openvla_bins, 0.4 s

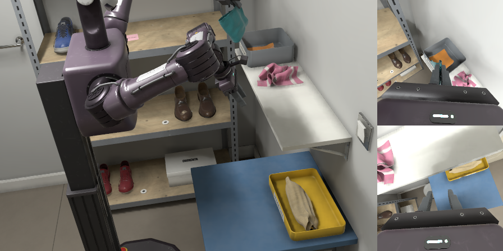R 189 -94 1559, 55 66 52, -9 66 -74, 39. L 192 -475 1735, 51 28 82, 81 18 -56, 4. Base. Camera 1207, -9 -82 -57

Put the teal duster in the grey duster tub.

128 128 128 128 128 128 91 173 116 132 128 128 128 0 128 128 128
